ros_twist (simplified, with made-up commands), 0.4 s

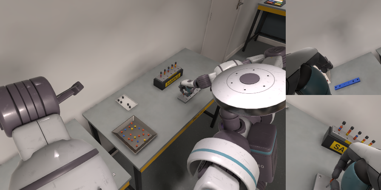R 475 -484 53, 9 -4 -100, 92 -39 10, 0, tips 24 45 133, 27 70 136, 9 55 81. L 502 515 675, 0 0 -100, -100 0 0, 119, tips 21 14 152, 30 -130 154, 6 -130 154. Base. Camera 100 610 1130, 41 -59 -70, -83 -56 -2

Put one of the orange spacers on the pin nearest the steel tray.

right_twist: {linear: {x: 0.001, y: 0.000, z: -0.059}, angular: {x: 0.00, y: 0.00, z: 0.00}}
right_gripper: {position: 0.000}
right_thumb: {thumb_x: 0.000, thumb_y: 0.000, thumb_z: 0.000}
right_index: {index_x: 0.000, index_y: 0.000, index_z: 0.000}
right_middle: {middle_x: 0.000, middle_y: 0.000, middle_z: 0.000}
left_twist: {linear: {x: 0.000, y: 0.000, z: 0.000}, angular: {x: 0.00, y: 0.00, z: 0.00}}
left_gripper: {position: 0.119}
left_thumb: {thumb_x: 0.000, thumb_y: 0.000, thumb_z: 0.000}
left_index: {index_x: 0.000, index_y: 0.000, index_z: 0.000}
left_middle: {middle_x: 0.000, middle_y: 0.000, middle_z: 0.000}
cmd_vel: {linear: {x: 0.000, y: 0.000}, angular: {z: 0.000}}
